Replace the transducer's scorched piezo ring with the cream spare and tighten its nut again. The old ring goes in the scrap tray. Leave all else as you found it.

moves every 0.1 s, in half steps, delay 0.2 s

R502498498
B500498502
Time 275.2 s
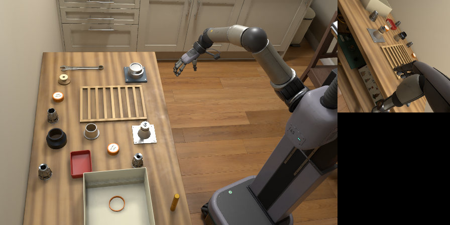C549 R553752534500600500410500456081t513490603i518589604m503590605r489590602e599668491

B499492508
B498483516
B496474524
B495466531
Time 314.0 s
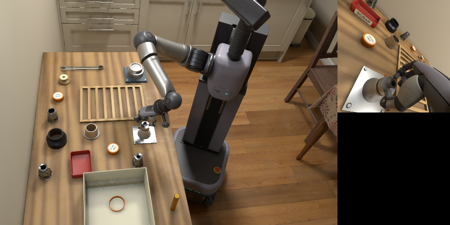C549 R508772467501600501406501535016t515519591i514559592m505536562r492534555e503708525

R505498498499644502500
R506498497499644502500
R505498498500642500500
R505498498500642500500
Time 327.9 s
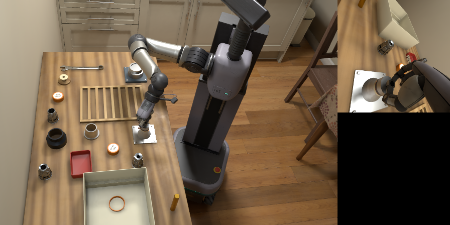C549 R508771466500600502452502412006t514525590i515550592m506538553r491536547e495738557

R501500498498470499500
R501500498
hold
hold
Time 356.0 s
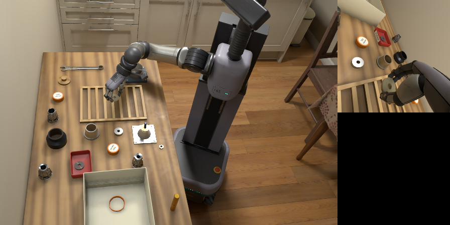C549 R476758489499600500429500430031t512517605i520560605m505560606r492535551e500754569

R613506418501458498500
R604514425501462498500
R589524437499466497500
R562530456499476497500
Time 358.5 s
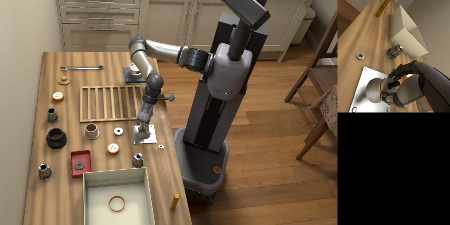C549 R509774466500600500464500407031t513516604i520560605m505560605r492535551e495741559

hold
R501498498497500501500t500503500i500500499m500499500
R501494498t499500500i500499500m500499500
R503486499t500498500i500502500m500501500
R503474499500500500500t500497500i500503501m500503500
R503458499t500496500i500505500m500504500
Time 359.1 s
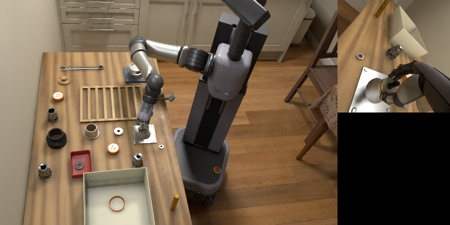C549 R508774466500600499464499407032t513515605i520560605m505560605r492535551e495742560

R497444501t500495500i500508500m500507500r500500501
R482436499500504500500m500506500r500499503
R457438499500510500500r500499504
R421454498500518500500
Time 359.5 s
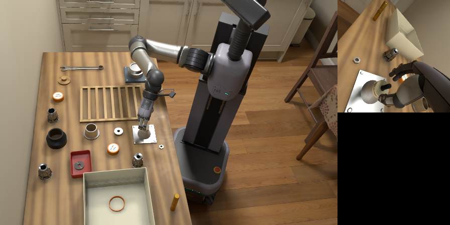C549 R508768466500600499464499407041t512512605i520565606m505565605r492535551e495740559

R392476498500524500500r500500502
R380512499500526500500
R386544500500524500500
R418572501502518501500
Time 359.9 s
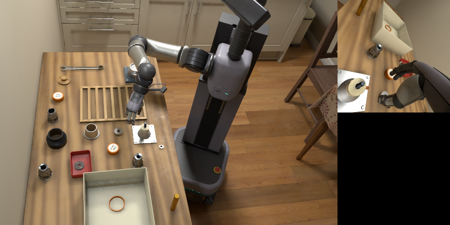C549 R494760465500600499454499411047t513509604i520569606m505569605r492534555e495739558

R450586500
R478576499
R494556499499502502500
R500530500
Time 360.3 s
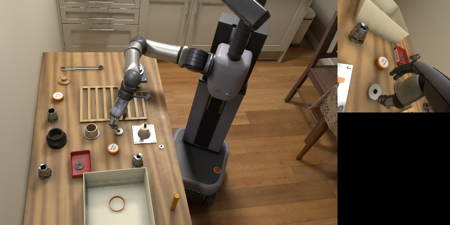C549 R480772465500600500446500416047t513509604i520569606m505569605r492534555e495741559

hold
hold
hold
hold
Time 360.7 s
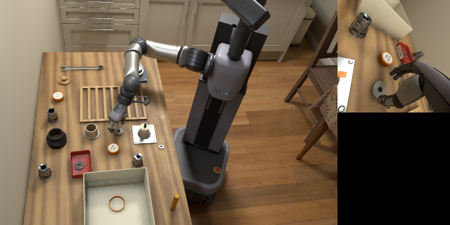C549 R480778465500600499445499416047t513509604i520569606m505569605r492534555e496743560

R503506499
R504516502
R504532502
R504542502
R502540501
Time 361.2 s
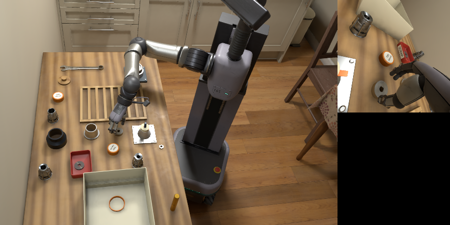C549 R480779466500600499445499416047t513509604i520569606m505569605r492534555e496743561

R502530501
hold
hold
hold
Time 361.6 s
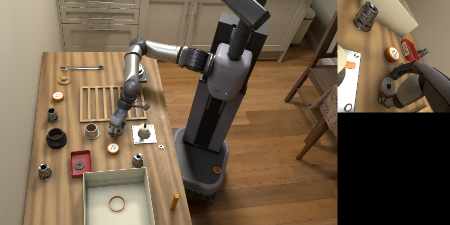C549 R480786466500600499445499416047t513509604i520569606m505569605r492534555e496744561

hold
Rt500505500i500495500m500495500
hold
Rt500505500i500495500m500495500
Rt500504500i500494500m500495500
Rt500504500i500494500m500495500
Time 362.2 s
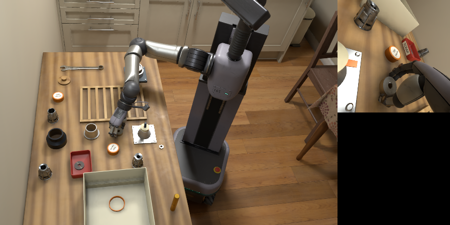C549 R480786466500600499445499416042t513512605i520567606m505566605r492534555e496744561

Rt500504500i500494500m500495500
Rt500499500m500498500
Rt500504499
Rt501510499i499497499m500497499r500500498
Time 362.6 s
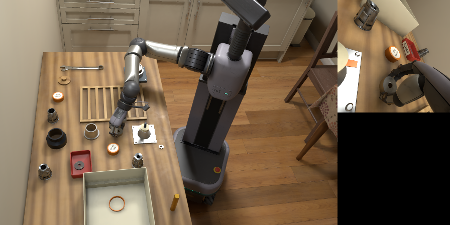C549 R480786466500600499445499416032t513515605i520560606m505560605r492534555e496744561

Rt501514497i499495498m500496498
R501494498r500500497
R501484498501500498500i499493498m500493498
R501464498t501511498i499492499r500500498
R503438499r500500498
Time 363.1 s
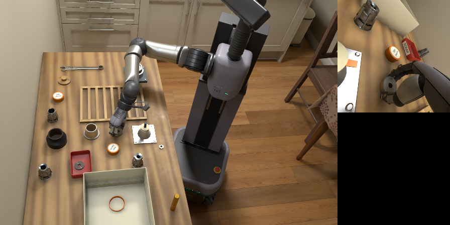C549 R480786466500600499445500416030t513517604i520559605m505560605r492534553e496744561

R504412500
R507390499502498501500t501513498r500500498
R525386500502494501500
R555394500502488501500i499494499m500495499r500500498
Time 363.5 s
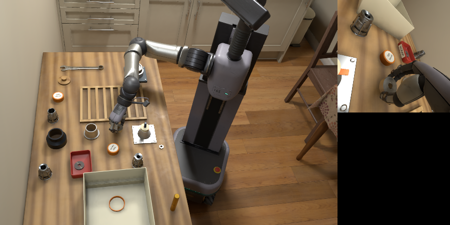C549 R480778466501600500445500416029t513516604i520558606m505559605r492534551e496743560

R587420499500482500500
R612454499500476500500
R616486499500476500500i499493498m500494498r500501499
R605512500500478500500
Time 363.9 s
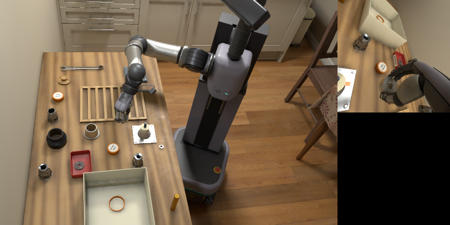C549 R487760466500600500450500413030t513517605i520559606m505560606r492534548e495738558

R580526500500484500500
R550530500500490500500
R526524498r499501499
hold
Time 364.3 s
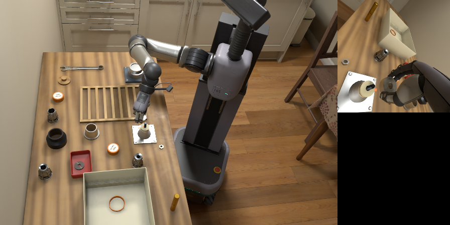C549 R505760466500600500462500408029t513517605i520558606m505559605r492535548e495737557

hold
hold
hold
R502504501
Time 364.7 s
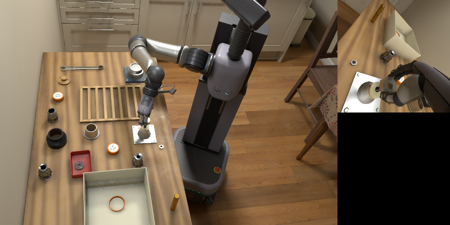C549 R508763466500600500463500407029t513517605i520558606m505559605r491536547e495738557

R504508502
R504512502
R504512500
R503512499
R503514499
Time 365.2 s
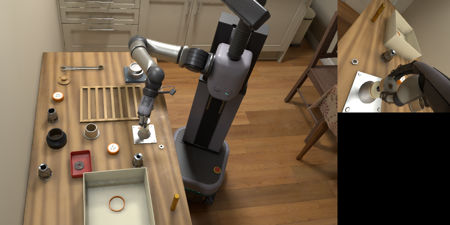C549 R508765466500600500463500407029t513517605i520558606m505559605r491536547e495739558

R503522499
R502528501
R502528501
R501522498
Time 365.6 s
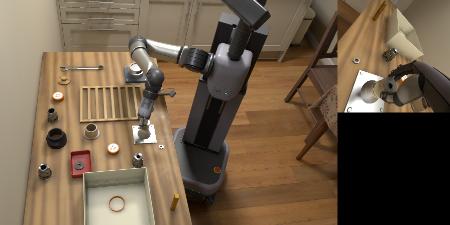C549 R508768466500600500463500407029t513517605i520558606m505559605r491536547e495739558

hold
hold
R503500499
hold
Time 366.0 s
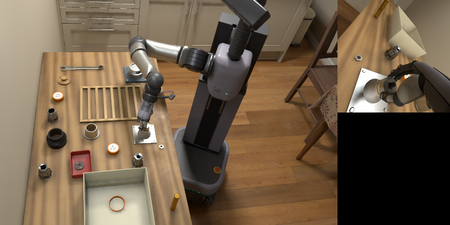C549 R508772466500600500463500407029t513517605i520558606m505559605r491536547e495741559

hold
hold
hold
R502500501
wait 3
Rt500506499i500497499m500497499
R503498499t500501500i500500501m500499500
R503492499t500499500i500501500m500501500
R501484498t500498500i500503500m500503500
R501470498t500497500i500504500m500504500
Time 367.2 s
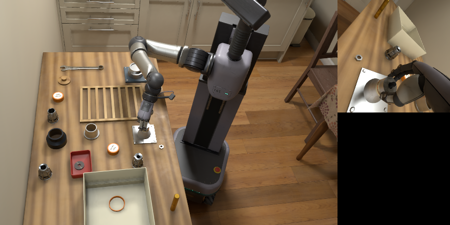C549 R508772466500600500463500407031t513516605i521559606m505560605r491536547e495741559

R503456499t500493500i500509500m500508500r500499502
R506448497t500495500r500499504
R511446492r500500505
R512458491r501499505
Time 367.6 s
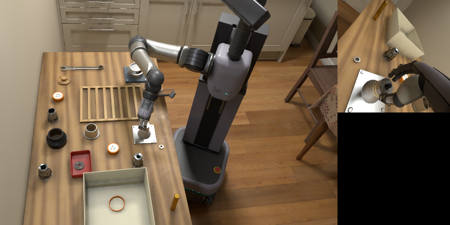C549 R508768466500600500463500407040t513512605i521564606m505565606r491536547e495740558

R512468491i499500500r501499504
Rr500499503
hold
Rr500500501
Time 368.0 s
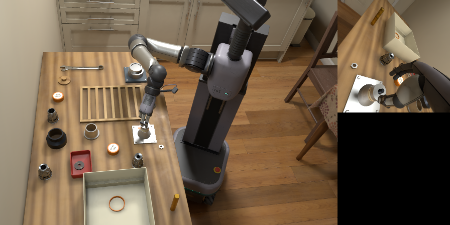C549 R510761465500600500463500407047t513509605i521569606m506569606r492534553e494735556

hold
Rt500501500
hold
Rt500500499i500501500m500499500
Rt500495500i499506500m499491496
Rt500488500i496513500m499475483
Rt500483500i495517499m499471467
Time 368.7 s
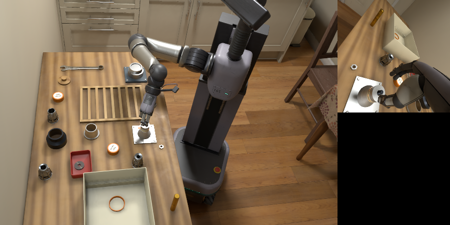C549 R510759464500600500463500407047t513509604i520569606m505568605r492534555e494735555

Rt500485499i495513498m500480464
Ri498507498m500493479
Ri498502499m501499491
Rm501500496
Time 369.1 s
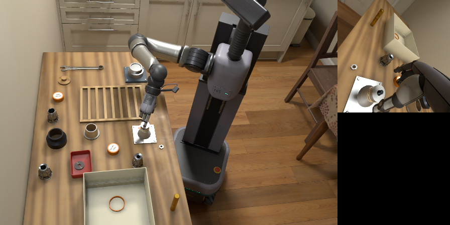C549 R510759464500600500463500407058t512492604i514588604m504537569r492534555e494735555

hold
R503496499t500507500i499495500
R503488499t500512497i499489493
R507478495t500515491i500489491
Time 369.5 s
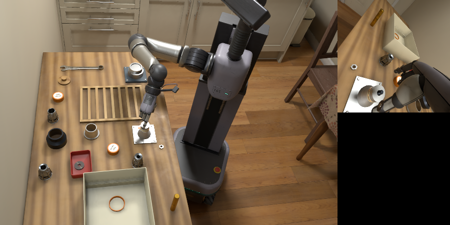C549 R510759464500600500463500407059t513490603i513586605m505537563r492534555e494735555

R524468481500502500500t500513488i500492487
R544466465500506500500t501511490i501492490
R566476445500510500500t501511495i501490495
R578500435500512500500t500505499i500499500
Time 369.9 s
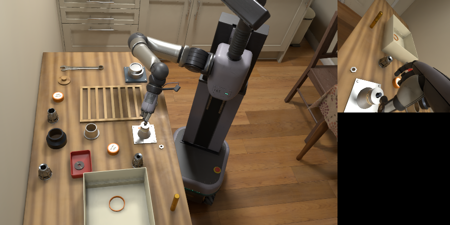C549 R512756463500600500463500407033t513508594i512571595m505537563r492534555e494732554

R574538440500510500500t500504499i501496499m500499499
R558574452498508499500t500503499i500495499
R535600473t500502499
R516610488i500498500
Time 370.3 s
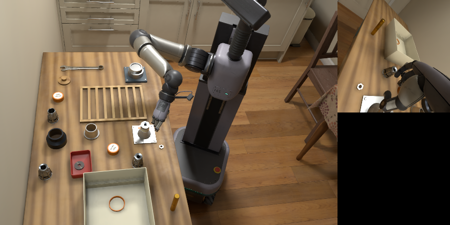C549 R524757453500600501457500410022t513516591i514564592m505537562r492534555e496719541

R506604497t500498500i500499500
R504588500m500500501
R504562502t501500500i500499500
R504540502t500504499i500497499m500500499r500500499
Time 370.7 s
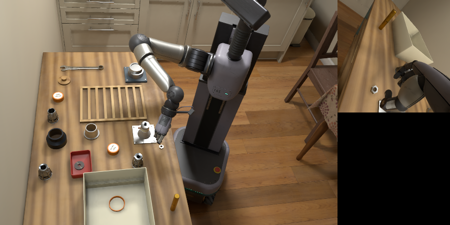C549 R527775450500600500456500410019t513517590i514560591m505536562r492534555e496719535

R502520501t500501500i500499500m500501500r500500501
Rt500501500i500501500r500500501
Rm500500501
hold
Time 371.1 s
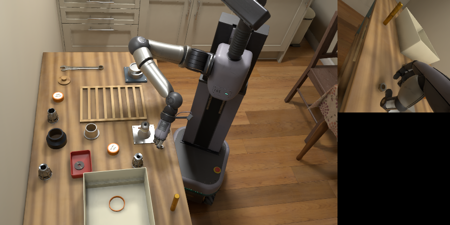C549 R527782450500600500456500410017t514518590i514559591m505537562r492534555e496722533

hold
R502506501502502501500i500499500e497510496
R502514501502504501500t500503500i500497500m500500499r500500499e499508493
R501528498500506500500t500501500i500499500
R501536498500506500500
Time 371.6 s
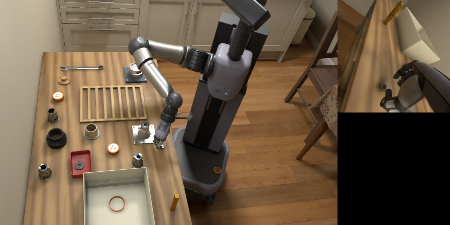C549 R527783450500600500455500411017t514519590i514559591m505536563r492534556e496722533

R501534498
R502524501m500500501r500500501
R502514501
hold
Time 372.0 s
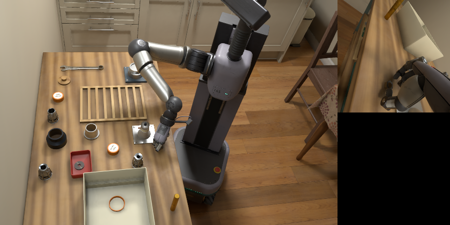C549 R527789450500600500453501412015t514520590i514559591m505536562r492534555e496723531

hold
hold
Rt501504500i501496500
hold
Rt500504500i500495500
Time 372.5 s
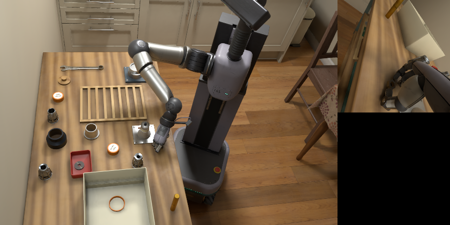C549 R527790450500600500453500412015t514520590i514559591m505536563r492534556e496724530

Ri500496500
Rt500502500i500496500
Rt500502500i500495500
Rt500499500i500499500
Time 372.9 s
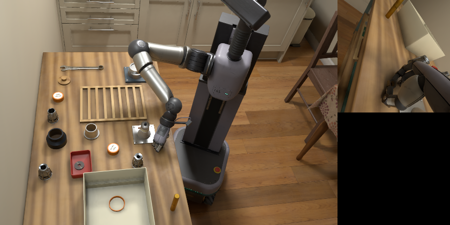C549 R527790450500600500453500412008t514524590i515553591m506536563r492534556e496724530

Rt500501499i500498499m500500499r500500499
Rt501504498i501497498m500500497r500500497
Rt501506498i501495497
R503498499m500500497r500500498
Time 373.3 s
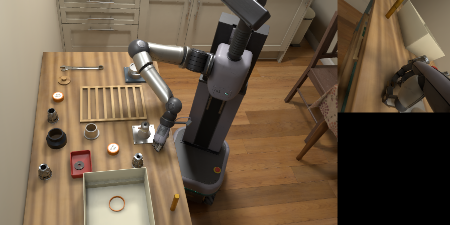C549 R527790450500600500453500412007t514524590i515551591m506537562r492534555e496724530

R503488499499500502500t501506498i501494497m500500497r500500498
R503476499i501494498r500500498
R502452501t500506498m500500497r500500498
R502428501r500500498
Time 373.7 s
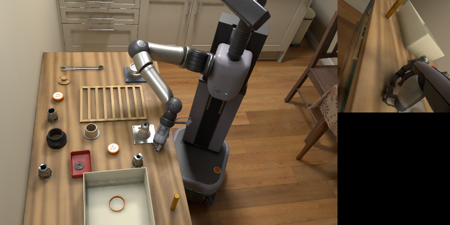C549 R527789450500600500453500412006t515525590i515551591m506537558r492534552e496724530

R502404501
R498388504500498500500m500500498r500500498
R481388519502488501500
R459400537502476501500
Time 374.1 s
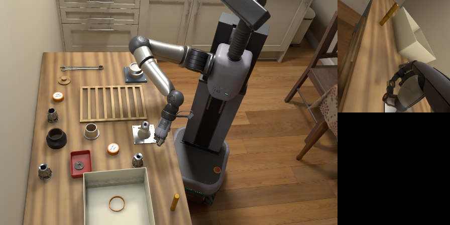C549 R527777450500600500453500412006t514525590i515551592m506537556r492534550e496721533

R434432555500464500500m500501498r500501499
R420466568500458500500
R422504565500458500500
R436528554500464500500r500501499
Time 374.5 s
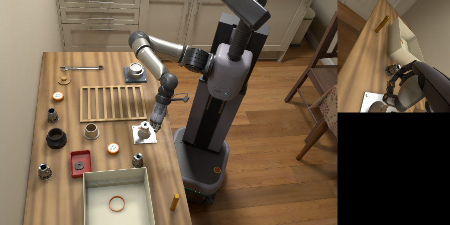C549 R519761457500600500466500406006t514525590i515551592m506537553r492535548e495723545

R460536533502476501500
R480532516
R494520506
hold
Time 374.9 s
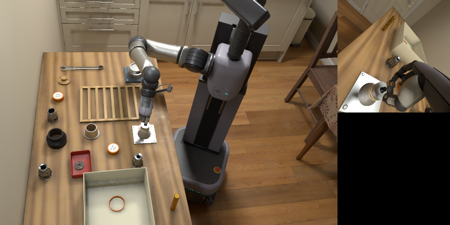C549 R508765465500600500484500401006t514525590i515551592m506538553r492536547e495740558

hold
hold
R500504500
R500510500
R500514500
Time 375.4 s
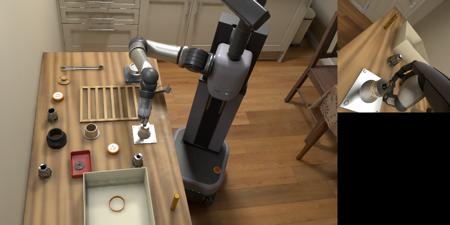C549 R508767466500600500485500401006t514525590i515551592m506538553r492536547e495742560

R501514498
R501514498
R503512499499502502500
R502508501497514501500
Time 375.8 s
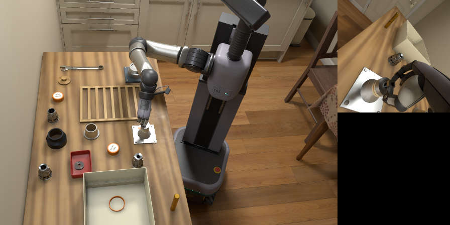C549 R508769466500600500485500401006t514525590i515551592m506538553r492536547e496743560

R502504501498532499500
R502502501500566500500
R502502501503596499500
R502502501500622500500
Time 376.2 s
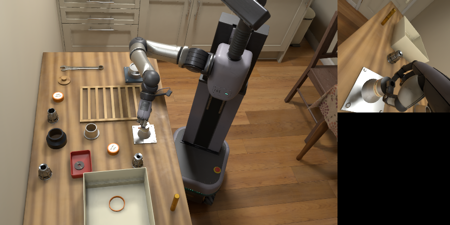C549 R508771466500600499474499403006t514525590i515551592m506538553r492536547e496743560

R502502501500636500500
R502502501499642502500e502400387
R502502501499644502500
R504502500499644502500e529412375
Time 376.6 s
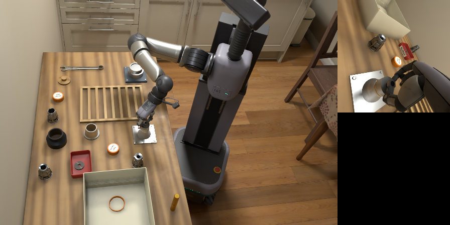C549 R508771466501600500418501443006t514525590i515551592m506538553r492536547e494731551

R504502500502642501500e550398382
R504502500502644501500e571386390
R504500500501644503500e585390403
R504498500501646503500e578420415
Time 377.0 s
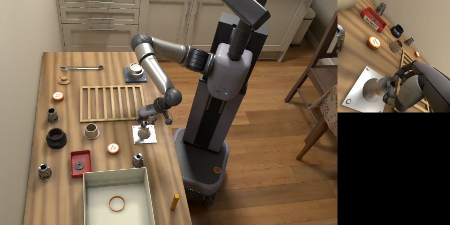C549 R508771467501600500403501522006t514526590i515551591m506538553r492536547e498715531

R504498500501646503500e559456429
R504498497499646502500
R504498497499644502500
R504498497500642500500i501493496
